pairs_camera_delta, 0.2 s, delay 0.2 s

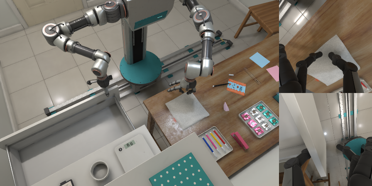R -222 -23 1277, -1 49 87, -34 -82 46, 62, tips 0 -41 145, 23 102 129, 0 38 147, -23 101 131. L 288 -6 1217, 5 51 86, 96 21 -18, 15, tips 0 17 145, 23 -103 129, 0 -16 147, -23 -102 129. Base. Camera 1857, 1 -49 -87

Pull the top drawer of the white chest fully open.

R: position x=+14 y=-4 z=-36 rotation rx=+0.3 ry=+0.0 rz=+0.2 grip=-13 thumb thumb_x=+0 thumb_y=+13 thumb_z=-2 index index_x=+0 index_y=+0 index_z=+0 middle middle_x=+0 middle_y=+0 middle_z=+0 ring ring_x=+0 ring_y=+3 ring_z=-3 | L: position x=+0 y=-1 z=+0 rotation rx=-0.1 ry=+0.0 rz=+0.0 grip=+1 thumb thumb_x=+0 thumb_y=+0 thumb_z=+0 index index_x=+0 index_y=-1 index_z=-1 middle middle_x=+0 middle_y=+0 middle_z=+0 ring ring_x=+0 ring_y=+0 ring_z=+0 | base forward=+0 left=+0 turn_left=+0.0
